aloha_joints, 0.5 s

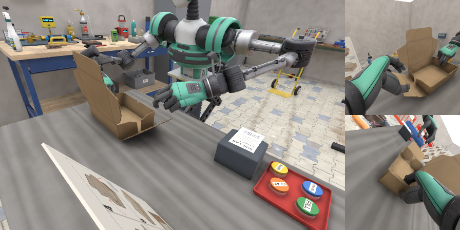R joints 53 23 -37 85 77 -80 -58, 539 -33 40, 13 12 -98, -5 99 12, 4, tips 15 42 123, 23 62 124, 6 62 124, -10 43 56, -22 42 51. L joints 38 93 -40 108 148 -30 -29, 502 294 149, 12 -64 -76, -92 21 -33, 43, tips 15 -18 124, 23 -75 126, 6 -76 125, -10 -40 66, -21 -39 60. Torso joints 238. Base. Camera 871 670 409, -64 -59 -49, -70 71 7
[0.656, 1.617, -0.699, 1.882, 2.576, -0.523, -0.504, 0.45, 0.015, -0.018, 0.124, 0.023, -0.075, 0.126, 0.006, -0.076, 0.125, -0.010, -0.040, 0.066, -0.021, -0.039, 0.060, 0.924, 0.404, -0.654, 1.488, 1.339, -1.389, -1.014, 0.05, 0.015, 0.042, 0.123, 0.023, 0.062, 0.124, 0.006, 0.062, 0.124, -0.010, 0.043, 0.056, -0.022, 0.042, 0.051, 0.238, 0.000, 0.000, 0.000]

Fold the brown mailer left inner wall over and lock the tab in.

[0.677, 1.462, -0.701, 1.565, 2.681, -0.858, -1.008, 0.43, 0.015, -0.019, 0.124, 0.023, -0.074, 0.126, 0.006, -0.075, 0.125, -0.010, -0.040, 0.066, -0.021, -0.040, 0.060, 0.920, 0.401, -0.658, 1.474, 1.339, -1.389, -1.018, 0.00, 0.017, 0.058, 0.116, 0.022, 0.056, 0.122, 0.006, 0.056, 0.121, -0.010, 0.042, 0.057, -0.021, 0.042, 0.051, 0.238, 0.000, 0.000, 0.000]
